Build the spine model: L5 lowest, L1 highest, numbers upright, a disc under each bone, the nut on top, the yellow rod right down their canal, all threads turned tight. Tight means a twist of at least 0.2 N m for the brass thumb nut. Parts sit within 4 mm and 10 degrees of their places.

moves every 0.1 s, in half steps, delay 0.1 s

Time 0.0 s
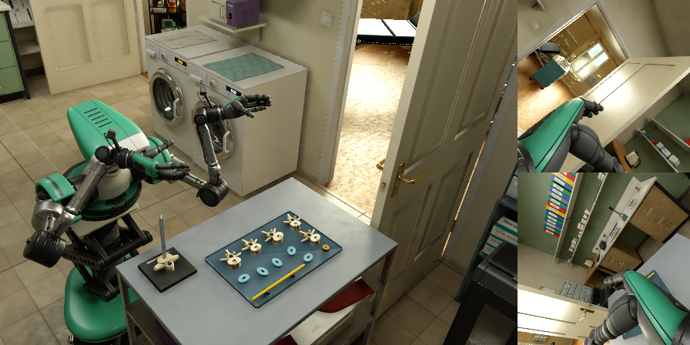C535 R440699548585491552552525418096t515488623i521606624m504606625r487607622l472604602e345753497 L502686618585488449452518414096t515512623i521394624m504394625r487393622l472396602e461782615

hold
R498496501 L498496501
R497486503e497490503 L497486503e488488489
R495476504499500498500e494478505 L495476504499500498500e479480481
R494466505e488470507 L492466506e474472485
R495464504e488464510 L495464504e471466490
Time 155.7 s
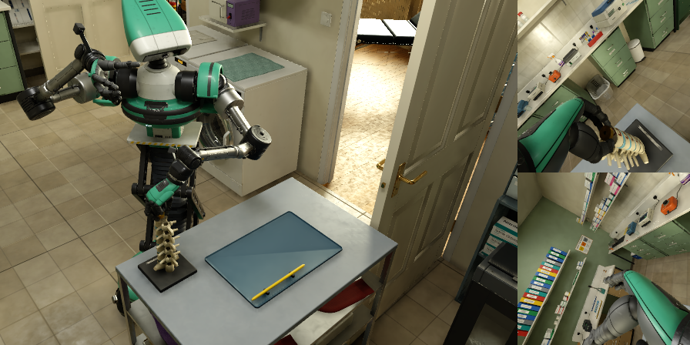C535 R410631535594491468471525408096t515488623i521606624m504606625r487607622l472604602e313683598 L425742529501600500595499531019t516473624i524439625m506440625r490459556l478459551e498714599

L499500502500608503500
L498500503500608500500t499487497i499509498m500506498r500498499
L499500504500608500500
L500500503500600500500
L499500502500562500500
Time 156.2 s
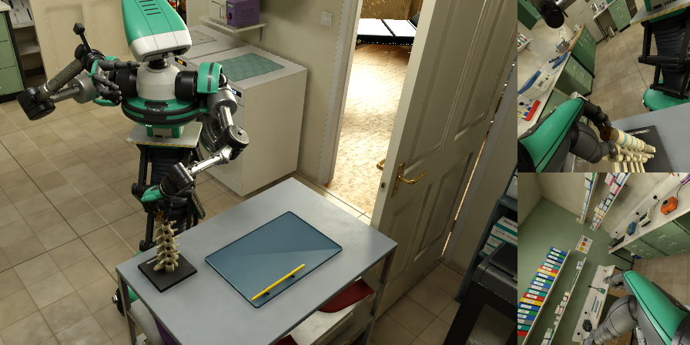C535 R410631535594491468471525408096t515488623i521606624m504606625r487607622l472604602e313683598 L425742530499600500578501438019t515474624i524440626m506440625r490457556l478458551e475705586

hold
hold
hold
L500500500501490498500t499490498i499505498m500503499
L500500500501474498500t500497499i500502499m500501499
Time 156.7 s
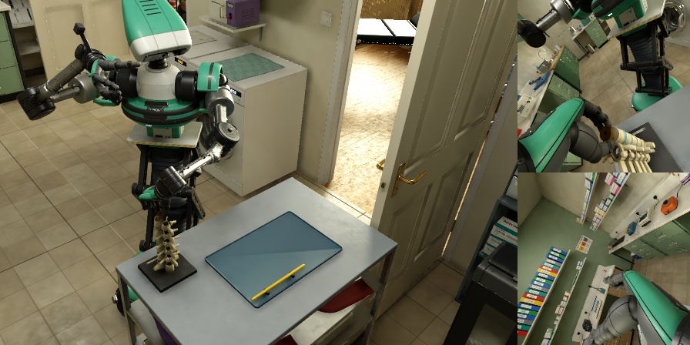C535 R410631535594491468471525408096t515488623i521606624m504606625r487607622l472604602e313683598 L425742530500600501574501433019t515474624i524440626m506440625r490457556l478458551e472704585

L500500500498450499500t500501500i500499500m500499500
L501500498498426499500t501501500m500499500e579534531
L501500498500412500500t501501500i500498500m500498500
L501500498500404500500t501502500i500498500m500498500
L501498498500400500500t500505500i500493500m500493500r500501501l500501501
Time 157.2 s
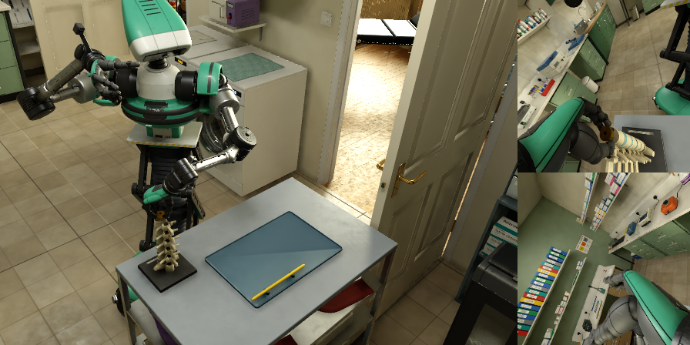C535 R410631535594491468471525408096t515488623i521606624m504606625r487607622l472604602e313683598 L425742529501600501600499505025t515477624i525437626m506437626r490457556l478459551e491713594

L503498500500400500500t500504500i499491500m500492500r500501502
L503500500500400500500t500501500i499493500r500502506l500501504
L501500498498400499500t500498500r500501504l501501504
L501498498498402499500t500497500r500502507l501501506
L500498500498402499500r500501505
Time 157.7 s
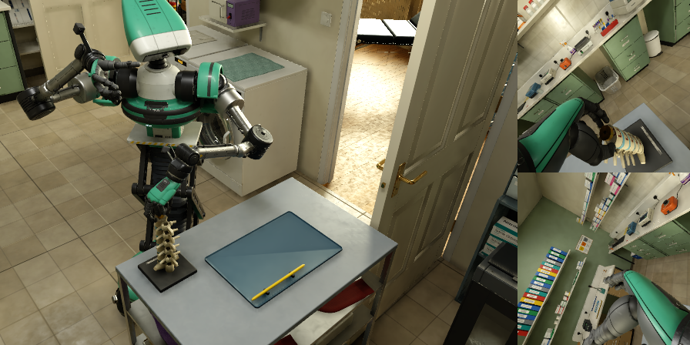C535 R410631535594491468471525407096t515488623i521606624m504606625r487607622l472604602e313683598 L426742529501600501563499578034t515478624i524429626m506430626r490459562l478460556e502715602

L500500500500400500500l500501504
L500500500500400500500r500500502l500500502
L503500500500400497500e447504468
L503500500501400496500
L502500501502400497500
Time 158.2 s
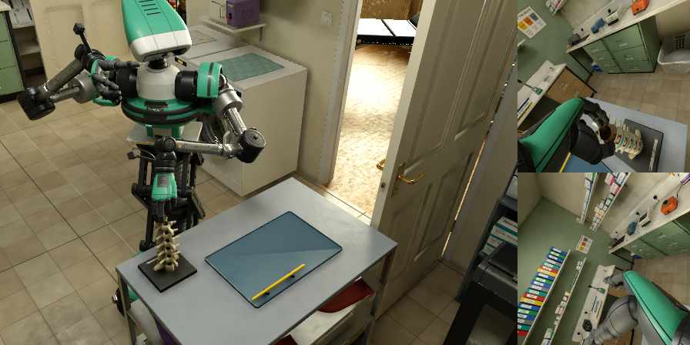C535 R410631535594491468471525408096t515488623i521606624m504606625r487607622l472604602e313683598 L426742529499600500475500597033t515477624i524429626m506430626r490460566l478461560e491717596

L500500503502406497500
L499498502501440496500
L499498502
hold
hold
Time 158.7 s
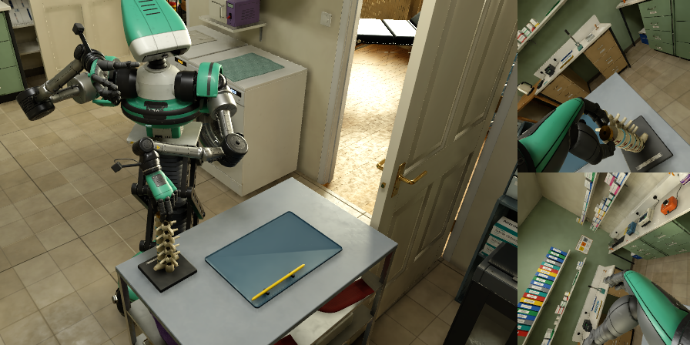C535 R410631535594491468471525408096t515488623i521606624m504606625r487607622l472604602e313683598 L426742529500600500435500576033t515477624i524429626m506430626r490460566l478461560e480718592

hold
hold
Lt500495500i500506500m500506500
hold
Lt500495500i500506500m500506500
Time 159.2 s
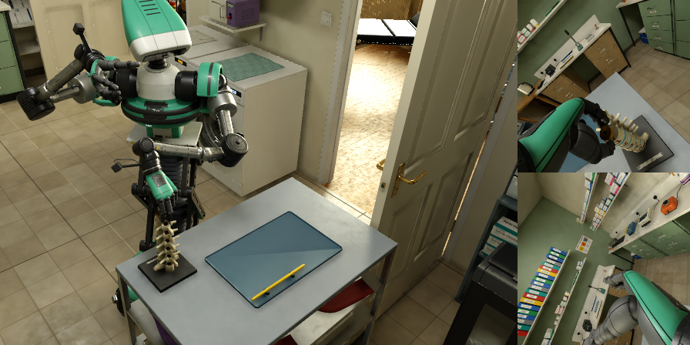C535 R410631535594491468471525408096t515488623i521606624m504606625r487607622l472604602e313683598 L426742529500600500435500576025t515474625i524434626m506435626r490460566l478461560e480718592

Lt499500500i500506500m500506500
Li500506500m500506500
Li500507500m500501500
Lt500493499i500503499m500502499
Lt501486497i499504498m500504498r500500497l501500498
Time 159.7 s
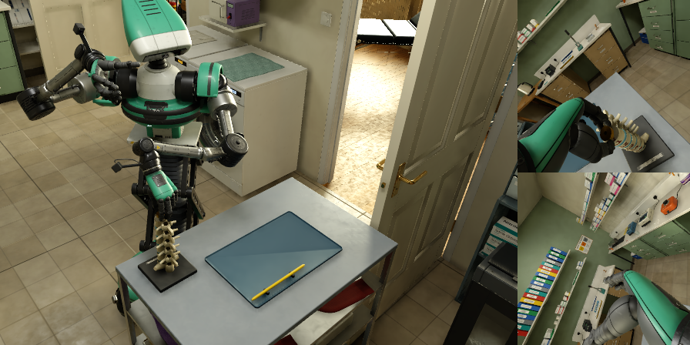C535 R410631535594491468471525408096t515488623i521606624m504606625r487607622l472604602e313683598 L426742529500600500435500576022t515475625i524439626m506438626r490460566l478461560e480718592

Lt501484496i499504497m500505497
Lt501488497m500504498r500500497l501500497
L500500500500512500500r500500497
L501500498499534502500r500500497l501500498
L501500498500562503500r500500497l500500498e558492518
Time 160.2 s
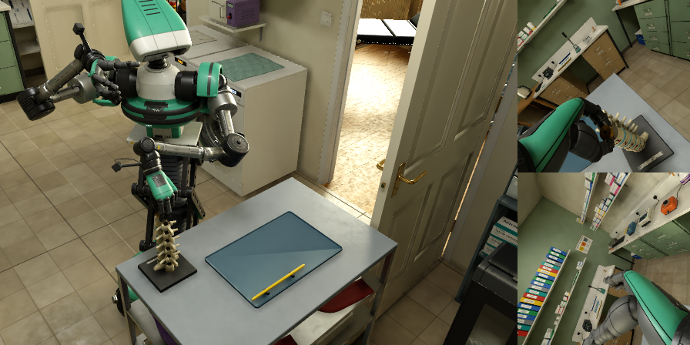C535 R410631535594491468471525408096t515488623i521606624m504606625r487607622l472604602e313683598 L426742529500600500450500587020t516473624i524438625m507438625r490460561l479461556e483718593

L501500498500588503500
L500500497499602502500t501487497i499506499m499506498r500499497l500500498
L498500499499606502500t501486496i499507498l500499498
L498500499499608502500t501485496r500499498l500499498
L498500499500608503500r500499498l500499498
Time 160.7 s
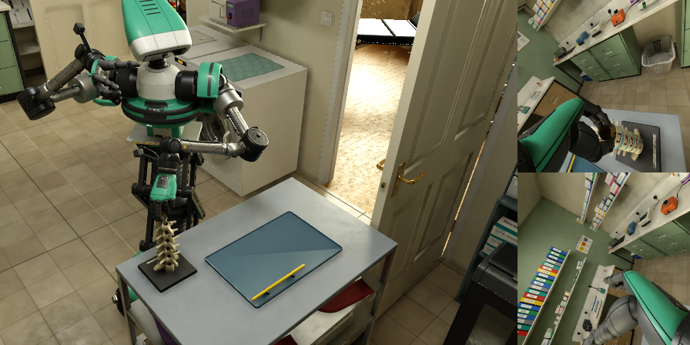C535 R410631536594491468471525407096t515488623i521606624m504606625r487607622l472604602e313683598 L426742529501600501533499594019t516473624i524438625m506439625r490459558l479460553e500716601

L498500499500608503500t500485496i498507498
L497500500500608503500r500499499l500499499
L497500500499608504500
L497500500499608504500
L497500500500608503500i499508498r499499499
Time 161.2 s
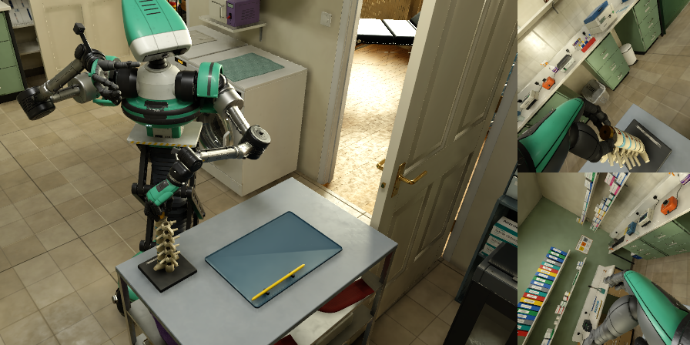C535 R410631535594491468471525408096t515488623i521606624m504606625r487607622l472604602e313683598 L426742529501600500599499512019t516472624i524437625m506439625r490458556l478459551e497714598

L496500502502608501500
L496500502502608501500
L498502503502608501500
L497500505502584501500
L498500503500542500500
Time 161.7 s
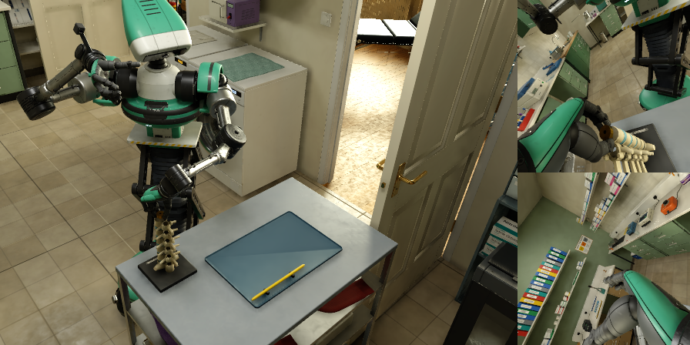C535 R410631535594491468471525408096t515488623i521606624m504606625r487607622l472604602e313683598 L425742530499600500575501434019t516473624i524438625m506439625r490458556l478459551e473704586

L498500503
hold
hold
L497500500501488498500t500492498i499503499m500503499
L497500500501472498500t501500500i500499500m500501500e531510507
